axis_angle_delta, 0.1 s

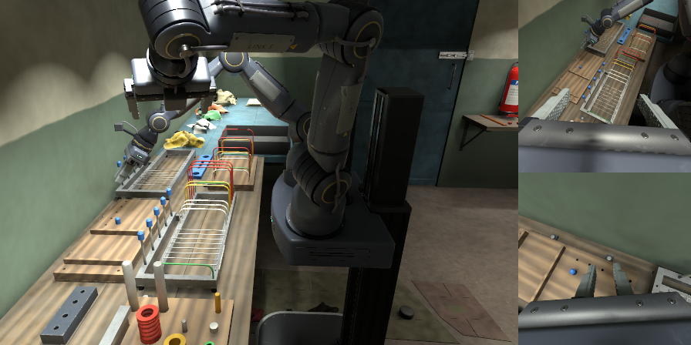R 672 -35 994, 56 28 -78, 45 -89 0, 27. L 364 349 1308, 28 -71 -64, -93 -37 0, 110. Base. Camera 180 951 1445, 4 -92 -39, -100 -4 0

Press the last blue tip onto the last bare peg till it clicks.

right position: -1.0 5.0 -1.7; rotation: 0.03 -0.07 1.00 5.5
left position: 0.0 0.0 0.0
base: 0.0 0.0 0.0
